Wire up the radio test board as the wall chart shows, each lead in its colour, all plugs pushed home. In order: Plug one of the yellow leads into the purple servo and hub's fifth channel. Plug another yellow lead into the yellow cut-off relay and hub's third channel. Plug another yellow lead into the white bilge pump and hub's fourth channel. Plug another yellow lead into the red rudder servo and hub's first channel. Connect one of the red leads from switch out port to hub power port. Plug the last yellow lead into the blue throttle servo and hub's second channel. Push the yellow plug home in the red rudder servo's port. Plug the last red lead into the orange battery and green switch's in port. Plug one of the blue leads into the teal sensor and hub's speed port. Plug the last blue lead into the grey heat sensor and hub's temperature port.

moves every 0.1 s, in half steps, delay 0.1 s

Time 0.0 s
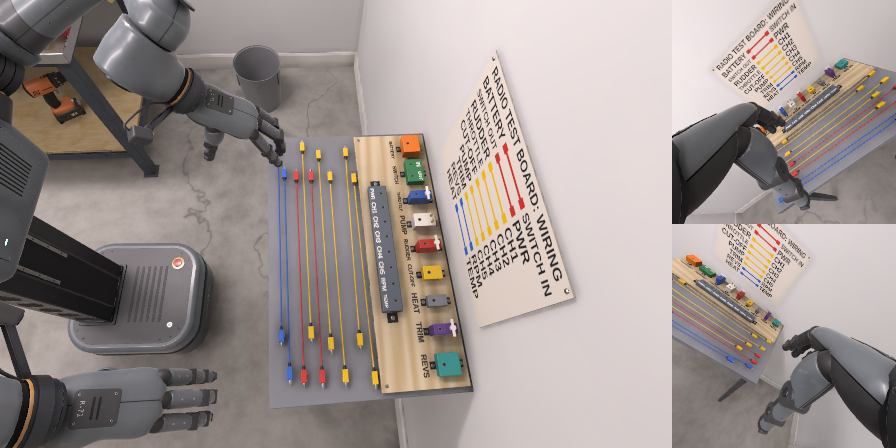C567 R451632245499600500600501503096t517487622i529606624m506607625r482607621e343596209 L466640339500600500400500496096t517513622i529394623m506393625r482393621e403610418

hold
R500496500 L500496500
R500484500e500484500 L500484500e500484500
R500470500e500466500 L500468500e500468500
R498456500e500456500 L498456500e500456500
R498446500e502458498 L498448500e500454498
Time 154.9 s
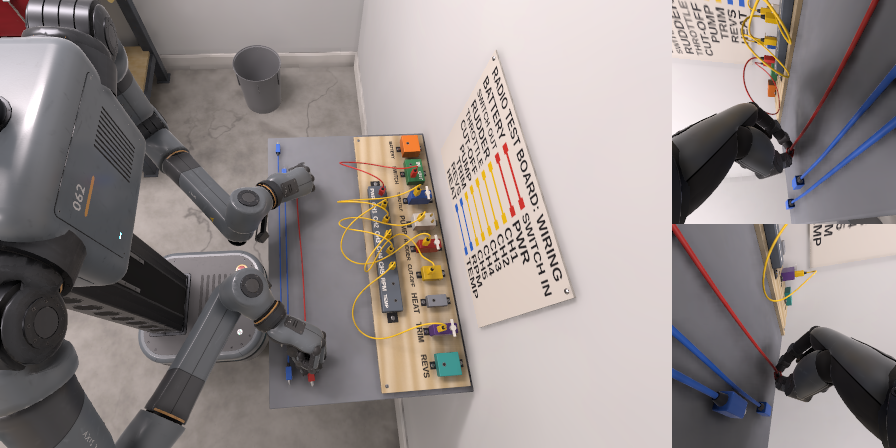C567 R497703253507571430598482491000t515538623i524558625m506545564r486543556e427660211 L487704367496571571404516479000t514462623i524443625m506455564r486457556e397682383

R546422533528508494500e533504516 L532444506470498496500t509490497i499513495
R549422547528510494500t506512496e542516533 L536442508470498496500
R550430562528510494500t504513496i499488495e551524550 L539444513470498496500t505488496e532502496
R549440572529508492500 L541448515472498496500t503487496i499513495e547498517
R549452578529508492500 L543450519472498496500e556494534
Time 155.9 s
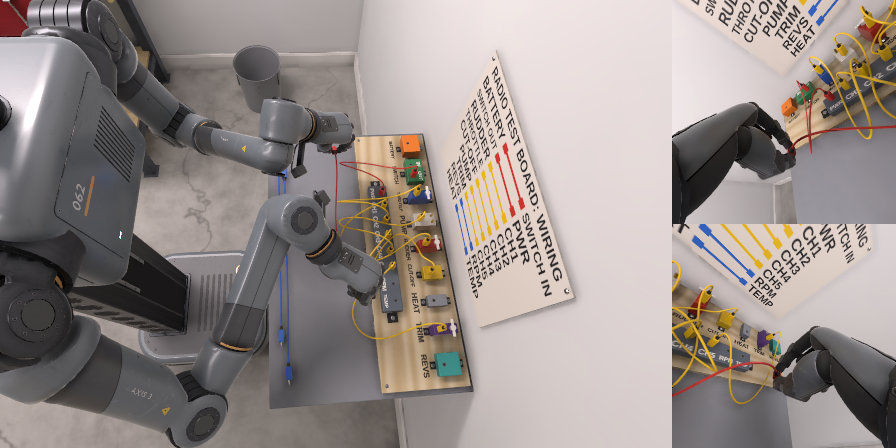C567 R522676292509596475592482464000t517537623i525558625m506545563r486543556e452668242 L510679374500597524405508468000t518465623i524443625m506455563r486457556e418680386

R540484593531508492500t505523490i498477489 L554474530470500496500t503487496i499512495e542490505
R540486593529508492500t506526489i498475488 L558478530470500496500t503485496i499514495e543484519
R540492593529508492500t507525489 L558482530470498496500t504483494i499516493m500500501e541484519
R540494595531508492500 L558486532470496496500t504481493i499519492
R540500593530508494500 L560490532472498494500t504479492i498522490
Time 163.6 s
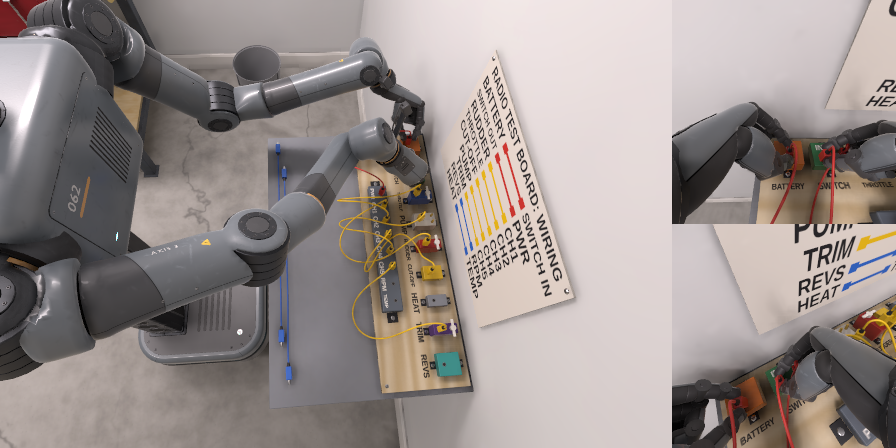C567 R558700373522579557572526436000t505538622i524551623m506544563r486543556e478630294 L555696394512579440407489466001t515465623i525439625m506455564r486457556e442670389

R502524502 Lt500506501i500496500m500500502r500501502
R504524500 Lt501506501i501495500m500501505r500501505
R508524503 Lm500500506r500502506
Li500499500m500500506r500502506
R508526507 L508506501m500500506r500501505
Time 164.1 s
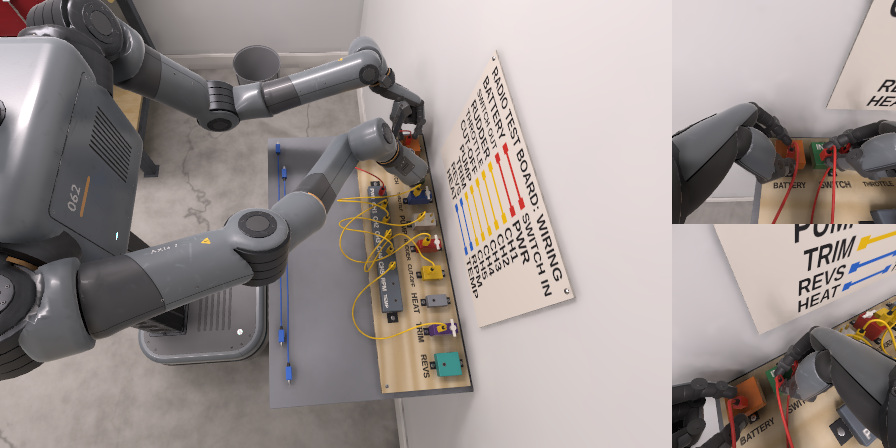C567 R558700373522579557573526436000t505538622i524550623m506544563r486543556e478629294 L555696395512579440407489465010t516471623i525434625m506456570r487460563e442670389

R506526506 Li500501500r500500504
hold
Lm500500501
hold
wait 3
L510510505
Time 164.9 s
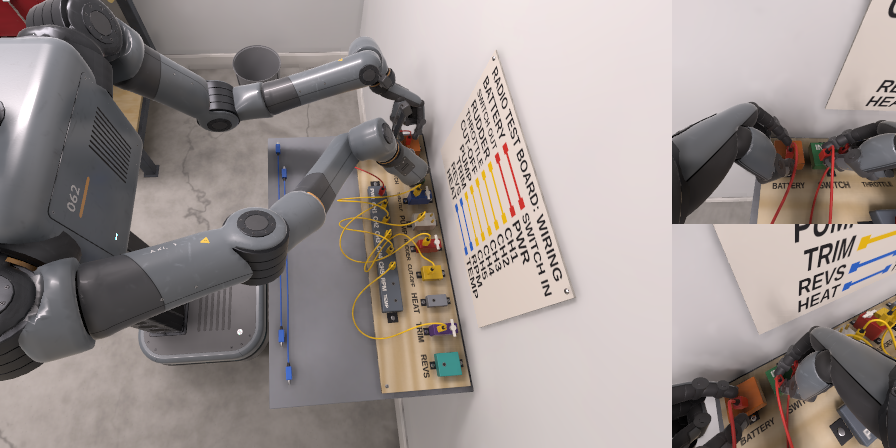C567 R558700373522579557572526436000t505538622i524550623m506545563r486543556e478630294 L555696395512579440407489466010t516472623i525435625m506456574r487460567e442670389

L514512505
L514514505
hold
L508508505
hold
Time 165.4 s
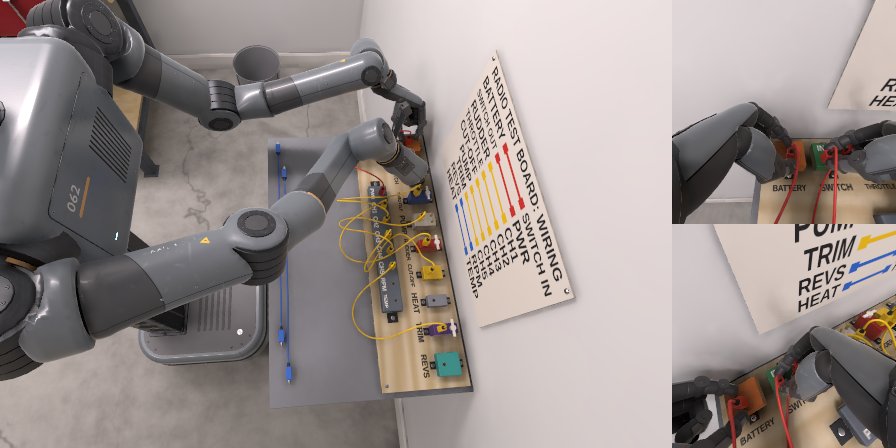C567 R558700373522579557572526436000t505538622i524550623m506545563r486543556e478630294 L556697395512579440407489466010t516472623i525435625m506456574r487460567e443670389

hold
R498514504498500498500 L508508503
R492504505498500494500t513526490i499482490
R492504505498500496500t511518494i499488494m500500502r500499502
R490504505t507503499i500502500m500499507r500499505
Rt511491501i501511501r500500507 Lt501500500
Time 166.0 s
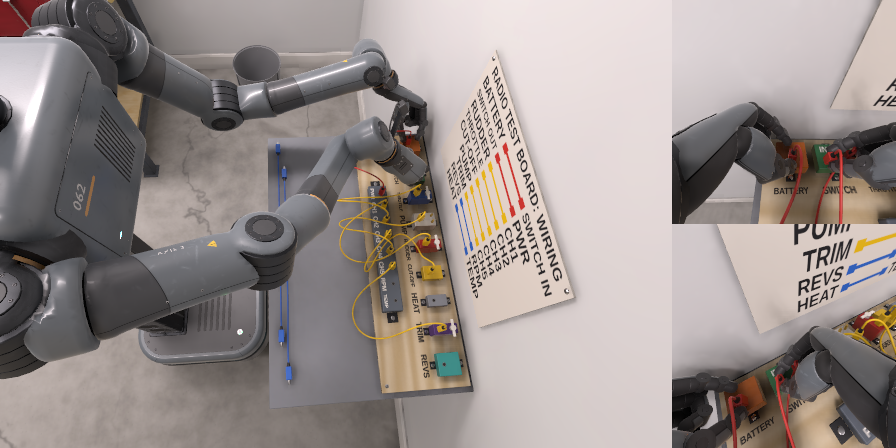C567 R558700373524580556573524436000t506539622i524552623m506545564r487542557e479629292 L557698396512579440407488466010t516472624i525435625m506456574r487460567e443670390

Rt510488502i501511501m500500509r500500507
Rt509488502i501510501m500500507r500499505
Ri501507501m500501507r500498503
R502508502t501499500m500501505
Ri500502500m500502505r500500501
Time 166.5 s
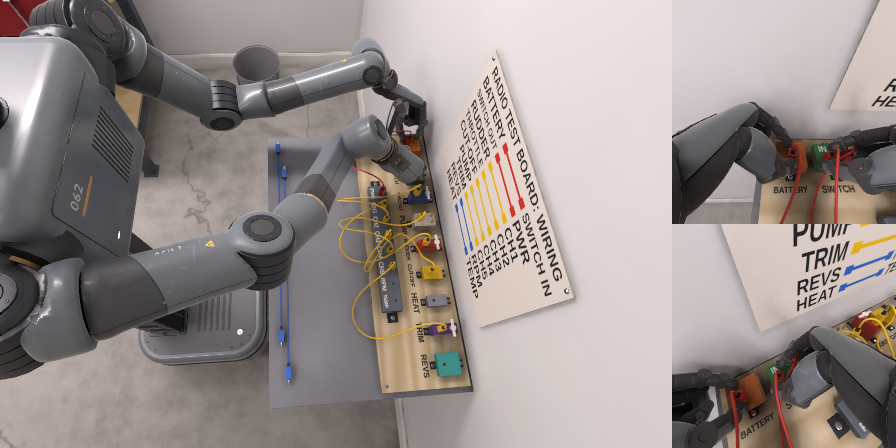C567 R556699374524580555573523436013t518526624i525567625m506543574r487540566e479629292 L557697395512579440407488466010t517472624i525435625m506456574r487460567e443669389

Rt499502500
Rt499501500i500499500
Ri500498500
Ri500497500m500501502e492522499
R504508506i500497499e484540501
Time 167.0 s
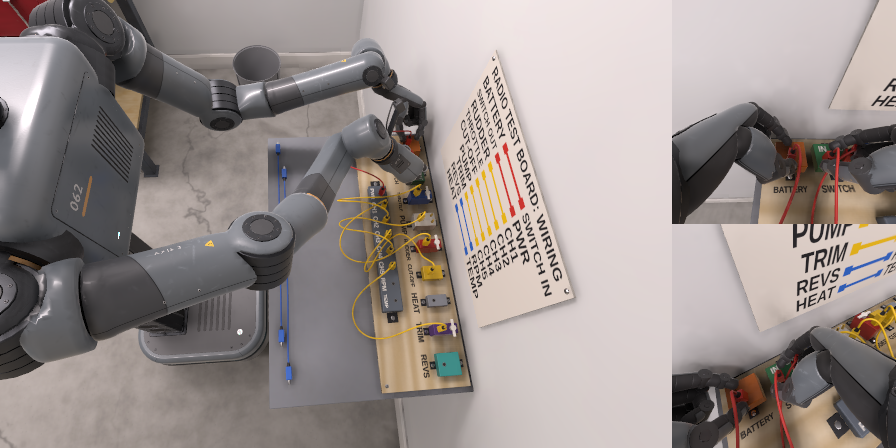C567 R556699374524580555573523435012t517528624i525568625m506543576r487540567e479628292 L557697395512579440407488466010t517472624i525435625m506456574r487460567e443669389

R502508506502500500500i500497499e480548501
R502506506i500497499e476546504
R504506504i500498500e474540506
R504504504i500498500m500501501e471536510
Re469534514
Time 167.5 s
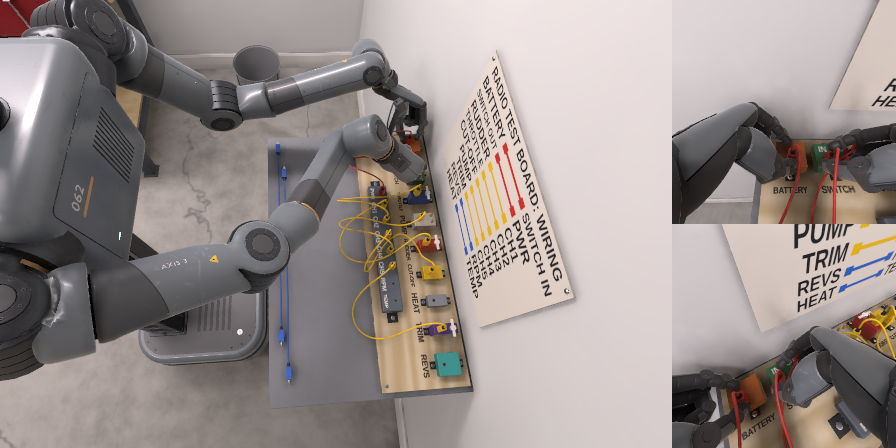C567 R557700374524580555573523435010t517528624i525565625m506544576r487540567e475639292 L557697395512579440407488466010t517472624i525435625m506456574r487460567e443670389

R504504502502500498500e471532516
Rm500501501e471526518
Re473520520
R502504502m500501501
hold
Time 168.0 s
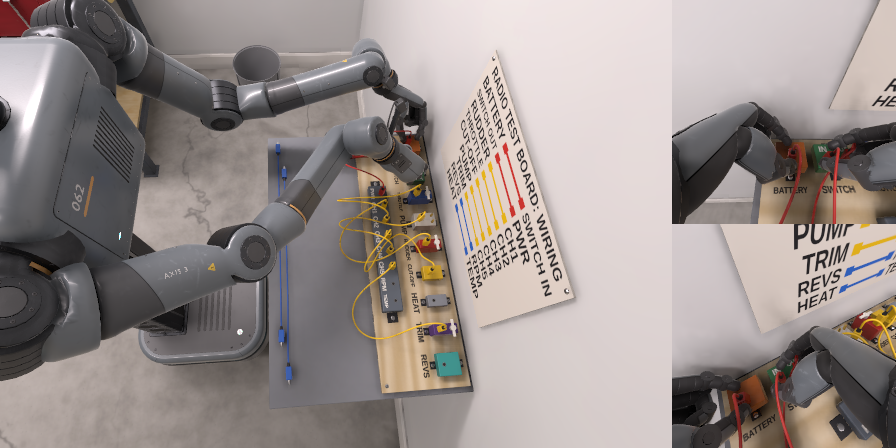C567 R556700374524580556573523436010t517528624i525565625m506544575r487540567e467646297 L557697395512579440407488466010t517472624i525435625m506456574r487460567e443670390

hold
R500486496t500501500m500500501 L501494508t500499500i500502500
R499466490t500507499i499494499m500500499r500500499e518504465 L499482518t500493498i499507498m500500499r500500499
R490442475t501514496i499487496m500499497r500500497e532502436 L494466528t500497499i500503499m500500501r500501500
R477430456t502520493i499482493e530510418 L486452527t500500501i500499500m500500501r500500501
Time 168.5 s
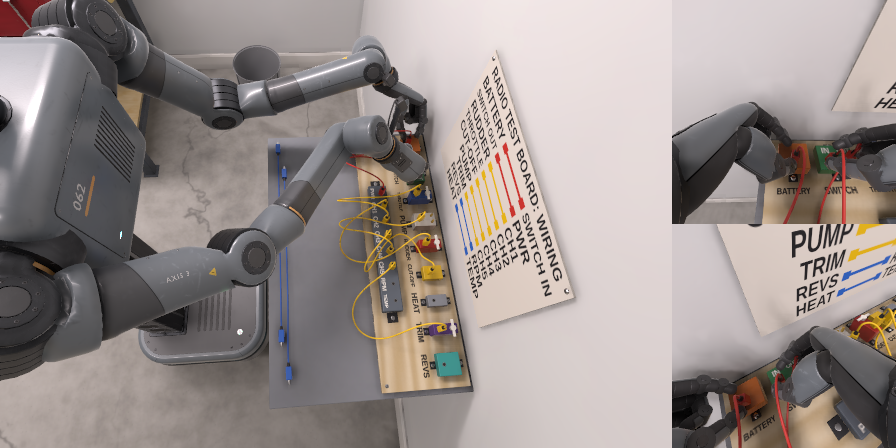C567 R556696373524579556573523436004t517532623i525561624m506544575r487540566e471647290 L557695398512579440407488466004t517468623i525440624m506456574r487460566e444669391

R466434436492496501500t500495501i501505502m500500501r500500501e520516417 L475442520508500501500t500503501r500500501
R459442423484494503500e511518423 L461444507516500501500i500498501
R454454417476492504500e507514426 L452450497524500504500
R452464412470490506500e505508432 L443458488528502506500
R450474412468488506500e503504434 L439468480530502506500
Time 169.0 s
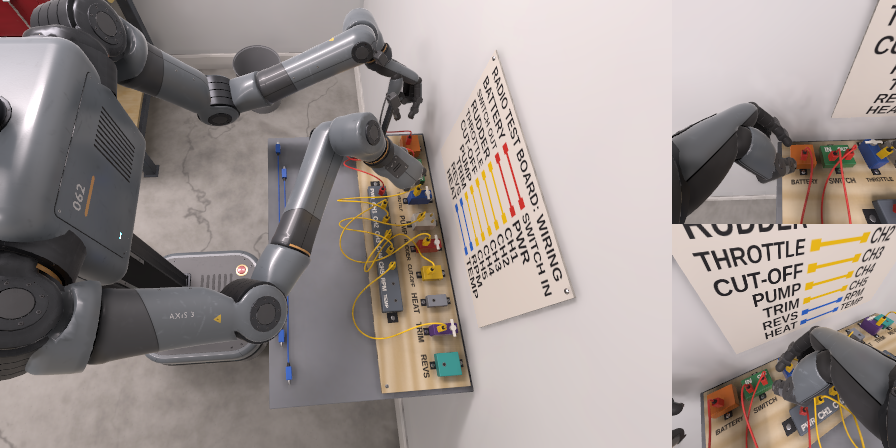C567 R546680354520586546576516437006t517531623i525562625m506544575r487540567e474651269 L548681401511587451407492464008t517470623i525437625m506456575r487460567e438672393

R450480410468488506500 L436476474532502504500
R448486410467488508500 L434484469532502506500
R448490410467488508500 L434488467532502506500
R448496412466488506500 L434494467530502506500
R446500410466488506500e492494435 L434498467530502506500
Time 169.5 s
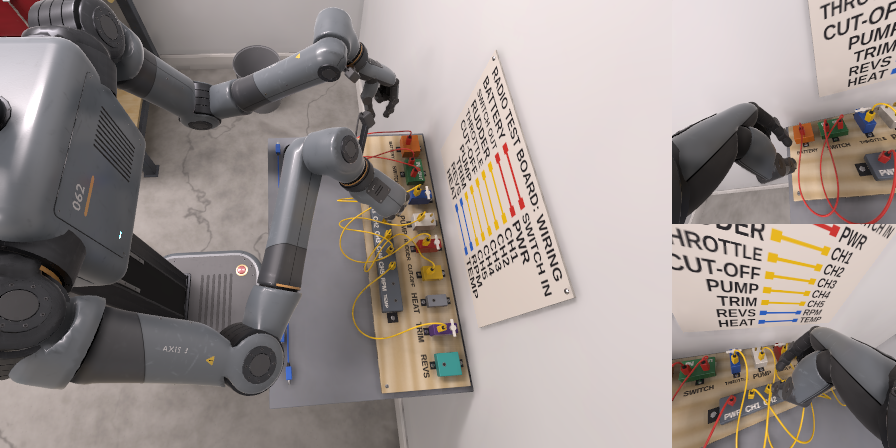C567 R534676332512596524581504442007t517530623i525563625m506544575r487541567e473652255 L532676396507597476407498463008t517471623i525437625m506456575r487460567e428676393

R446502410468490506500e490492435 L434502467532502506500
R446504410467490508500e484492437 L434506465532502506500
R446508412465488508500e491476433 L436508464532502506500
R446510414466488506500e507434420 L436512466532502506500
R446514414466488506500e514410419 L436516466532502508500
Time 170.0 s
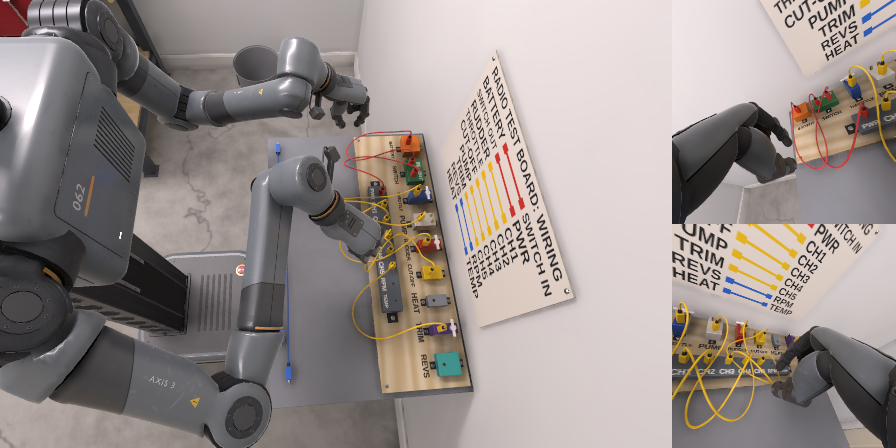C567 R519677308506600496587493452007t517530623i525563625m506544575r487541567e470649237 L514677388503600504407504465008t517471623i525437625m506456575r487460567e416678394

R446516412467490508500e507408428 L436516466530502508500
R446518412467490508500e496422440 L438520466530502506500
R446520414467490508500e491430449 L438524466532500506500
R446524414467490508500e487438455 L438526466532500506500
R448528414468488506500e485448463 L442530468530502506500e470502494
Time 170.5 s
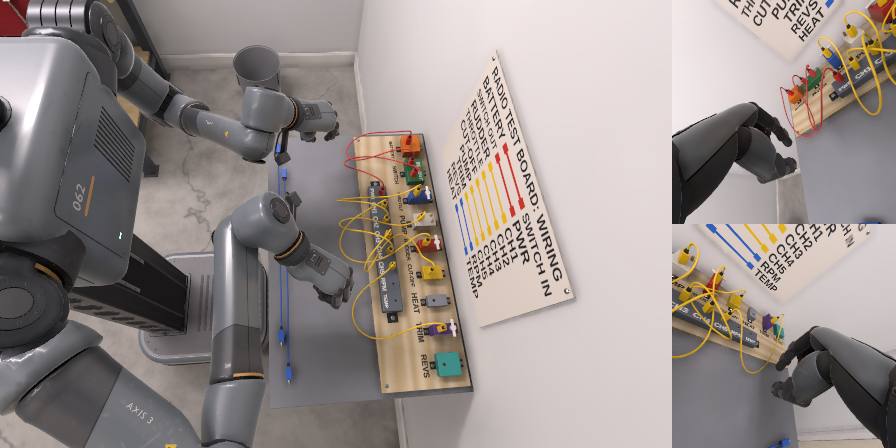C567 R503681282503594465593484467007t517530623i525563625m506544575r487541567e469625217 L496682379498594535406510468008t517471623i525437625m506456575r487460567e405678398

R448532416468488506500e486456471 L444536468530502506500e458510471
R447538420468490506500e489462479 L444538468532500506500e449512456
R449544422467490508500e497470490 L448544470532500506500e447508454
R453552429469490508500e510474507 L456550473530502506500e447504456
R464554447469490508500e543470543 L469548480530502506500e461502461
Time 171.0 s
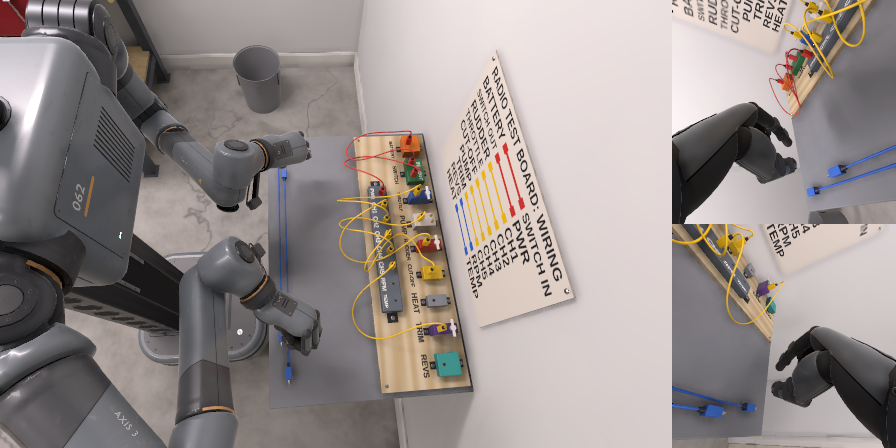C567 R489691259504580440597482483007t517530623i525563625m506544575r487541567e468615212 L481692371494580560405514472008t517471623i525437625m506456575r487460567e392680388

R476550468470490506500e567468579 L483542487530502504500e476502466
R489534485472490504500e566474589 L494530494526500504500e486502469
R496520496478492504500e549484578 L500518498520500503500e497502480
R498510500488498503500e527492548 L500508500512500503500
R498504500
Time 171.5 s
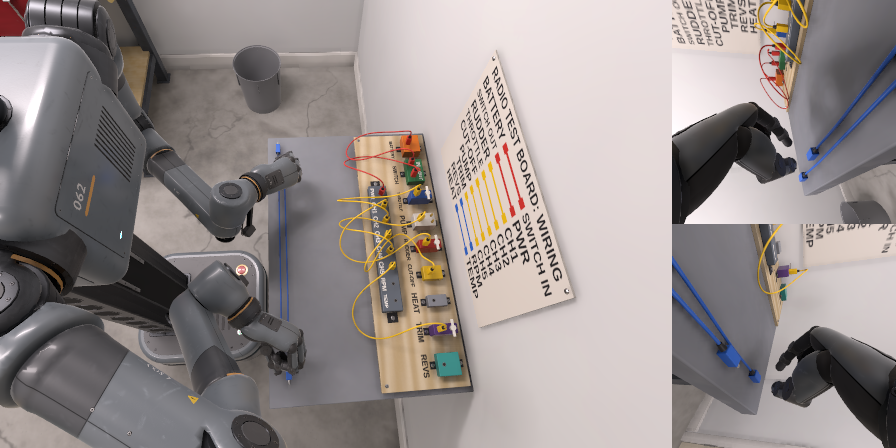C567 R485700252508563423598483496007t517530623i525563625m506544575r487541567e481610231 L478699369492563577404517477008t517471623i525437625m506456575r487460567e389681382

hold
hold
L500502500
hold
R500502500500498500500 L498502500
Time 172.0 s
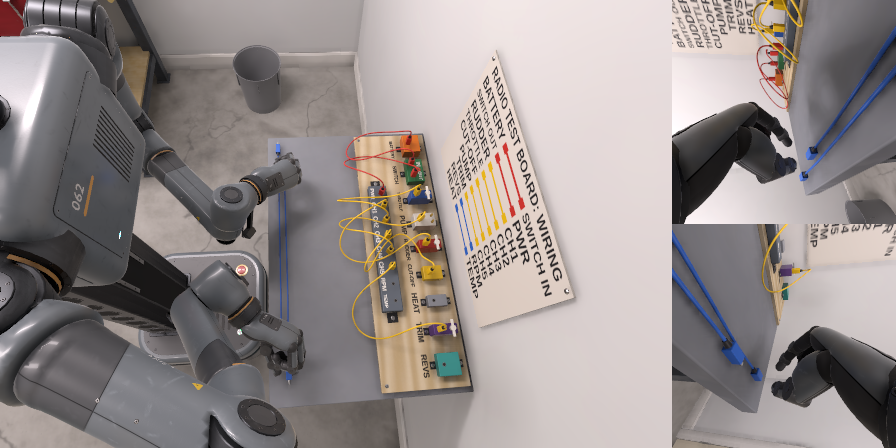C567 R484700252507563423598483495007t517530623i525563625m506544575r487541567e481610231 L477699369492563578404517477008t517471623i525437625m506456575r487460567e389681382

R502510502500494500500 L496514498500504500500
R504518504500490500500 L494530496500508500500
R504522502500492500500 L498532496498508500500
R502522500 L502524500
R500520500 L510516501500500500500
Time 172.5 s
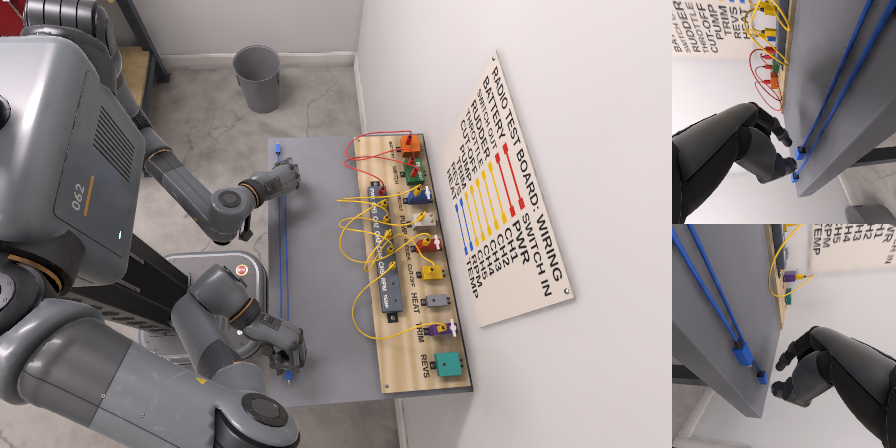C567 R485704253511563423599483500007t517530623i525563625m506544575r487541567e482612233 L477705368496563577403516481008t517471623i525437625m506456575r487460567e388680384

R500518502 L516508501
R500514500 L520502501
R500510500 L518502501
R500508500 L510504501
R500508500 L500506500
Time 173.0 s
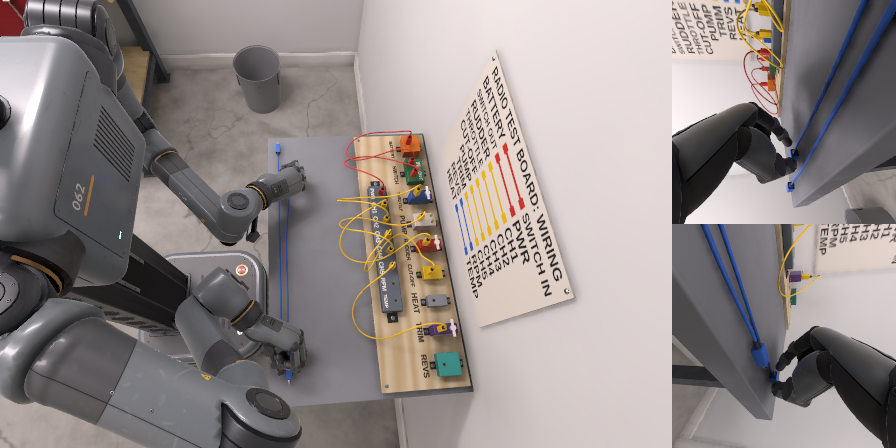C567 R485708253511563423599483500007t517530623i525563625m506544575r487541567e482615233 L481707369495563578403516481008t517471623i525437625m506456575r487460567e391681383

R500506500 L496508500
R500504500 L496508500
L498508500
R500504500
Rt500502501i500496500 Lt500497500i500504500
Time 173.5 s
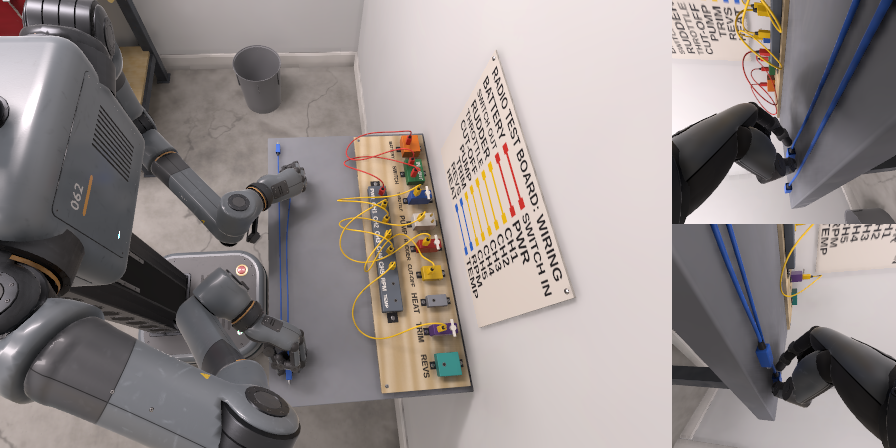C567 R485708253511563423599483500007t517530623i525563625m506544575r487541567e482616234 L481708369496563578403517481008t517471623i525436625m506456575r487460567e390681383

Rt500504500i499494500 Lt500495500i500506500
Rt500505500i499494500
Rt500506500i499492499 Lt500496500i499508499
Rt500505500i499491499 Lt500496500i499509499
Rt500501500i499493499 Lt500496500i499510499
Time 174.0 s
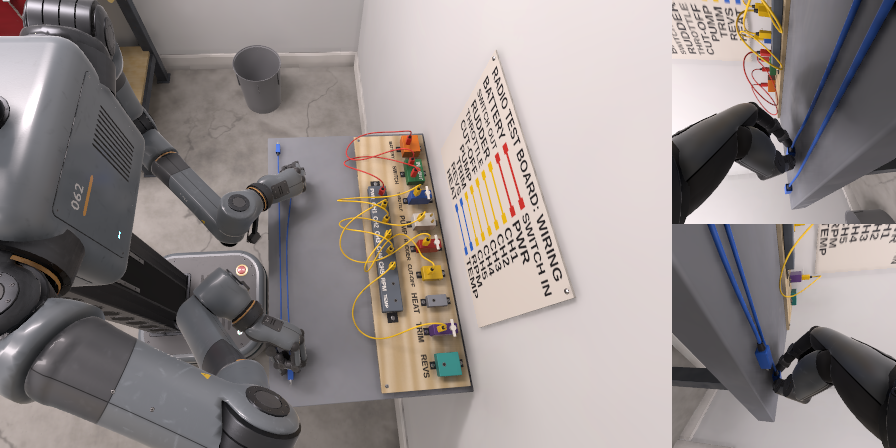C567 R486708253512563423598482500001t516535624i525560626m506544575r487541567e482616234 L481707369496563578404518481002t517465624i525439626m506456575r487460567e390681383

Rt502510496i499486494m500500498r500500499 L498508502t499500500
Rt503520492i498477489m500500497r500500497 Lt501492497i499515494m500500498r500500499
Rt504525489i498471485m500500497 Lt502482493i498523489m500500497r500500497
Rm500500497r500500497 Lt504474489i498530484m500500497
Rm500500497r500500497 Lt505476490m500500497r500500497
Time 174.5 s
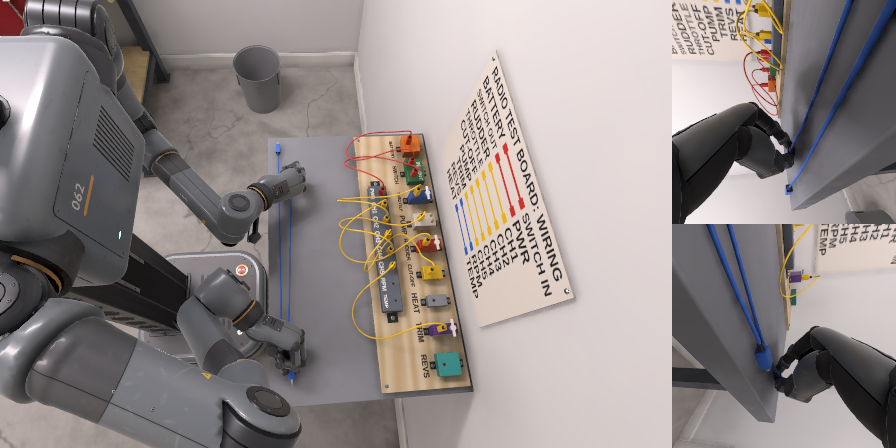C567 R486708253512563423598482500000t514538622i524558626m506544572r487541564e482616234 L481707369496563578404518481000t515462623i524442626m506456573r487460565e390681383

Rm500500497r500500497 Lm500500497r500500497
Rt509521491m500500497r500500497 Lt508478491m500500497r500500497
Lm500500497r500500497
Ri498471485m500500497r500501497
Lt509478491m500500497r500500497
